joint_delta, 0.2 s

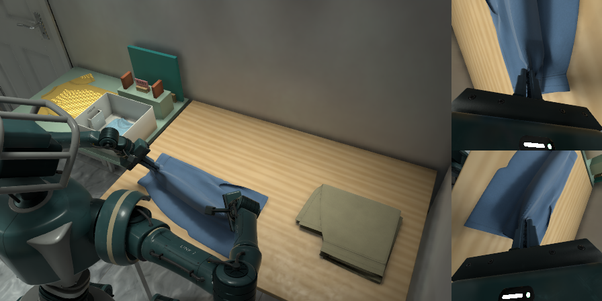R joints 69 118 -91 129 -65 37 -128, 308 -390 921, 48 41 -78, 69 37 62, 4. L joints 75 23 -89 94 -107 49 -75, 490 -65 881, 22 -56 -80, -46 66 -59, 4. Torso joints 374. Base. Camera -452 -637 1958, 69 21 -69, 24 -97 -6

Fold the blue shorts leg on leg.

R481484551491485504613496 L503489511489476515598496 B500500500
